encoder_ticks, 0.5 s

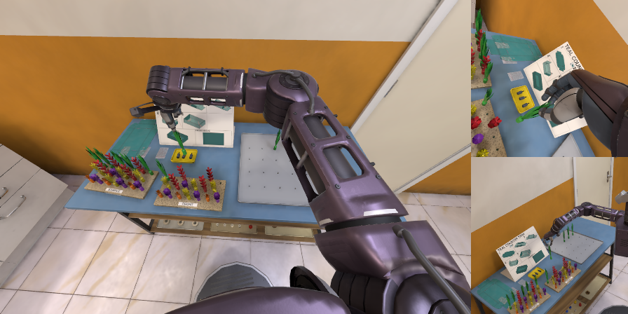R joints 99 7 -94 78 68 -68 61, 579 107 308, 0 0 -100, 96 29 0, 12, tips 13 27 104, 20 51 105, 5 52 105, -9 36 47, -18 35 43. Torso joints 730. Base. Head -12 50. Camera 127 -17 647, 63 -13 -77, -20 -98 0
3175,2125,975,2938,2819,1271,2738,12,13,27,104,20,51,105,5,52,105,-9,36,47,-18,35,43,730,0,0,2048,1916,2616

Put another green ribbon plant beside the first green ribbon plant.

3097,2011,944,2864,2745,1315,2782,0,14,36,102,19,47,104,5,49,104,-9,35,47,-18,35,43,729,0,0,2048,1916,2616
